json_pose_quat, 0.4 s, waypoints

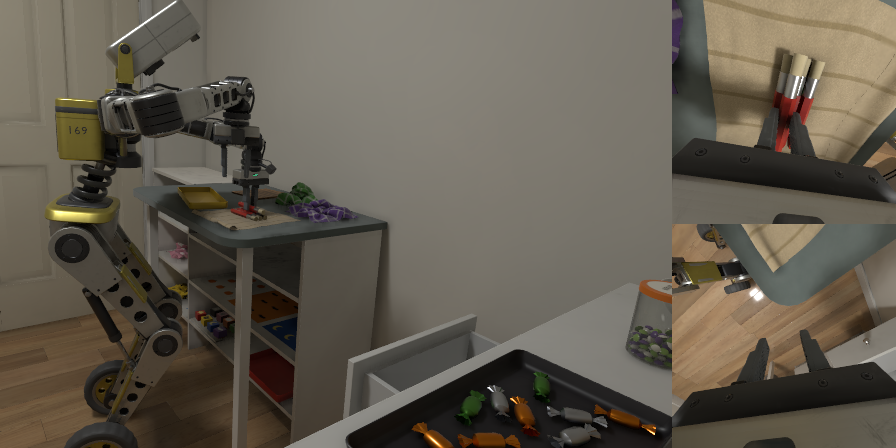R 327 -284 981, 0 0 -100, 100 -1 0, 44. L 408 -2 835, 0 0 -100, -90 -43 0, 17. Base. Camera 191 -1490 1142, 32 92 -23, 95 -31 7
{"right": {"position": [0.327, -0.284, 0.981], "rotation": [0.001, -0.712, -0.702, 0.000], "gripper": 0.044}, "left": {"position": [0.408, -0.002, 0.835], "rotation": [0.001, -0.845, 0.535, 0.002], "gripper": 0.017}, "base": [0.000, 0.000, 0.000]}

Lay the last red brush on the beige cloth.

{"left": {"rotation": [0.003, -0.845, 0.535, -0.002], "gripper": 0.032}}
